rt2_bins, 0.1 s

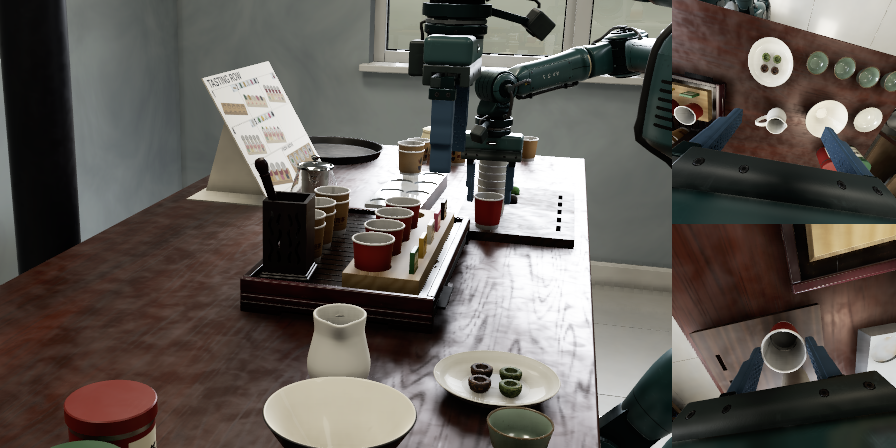R 391 -336 79, -1 0 -100, 100 1 -1, 58. L 381 387 301, 0 0 -100, 0 100 0, 110. Base. Camera 264 1299 476, 24 -93 -27, -97 -26 2

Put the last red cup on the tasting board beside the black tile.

0 128 128 134 128 128 128 122 128 128 128 128 128 128 0 128 128 128
